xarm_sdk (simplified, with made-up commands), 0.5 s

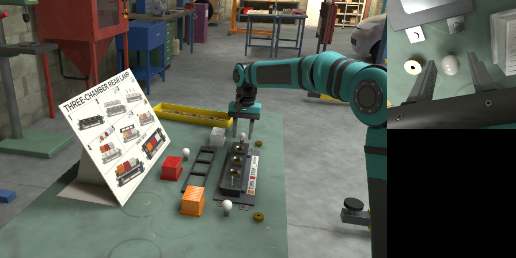R 204 -719 37, 0 0 -100, 92 -39 0, 44. Camera 604 386 546, -18 -90 -39, -98 18 3
arm.set_servo_cartesian([203.7, -718.8, 37.0, -180.0, -0.2, 66.9])
arm.set_gripper_position(343)

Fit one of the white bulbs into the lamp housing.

arm.set_servo_cartesian([203.7, -718.5, 35.4, -179.9, -0.2, 66.9])
arm.set_gripper_position(233)
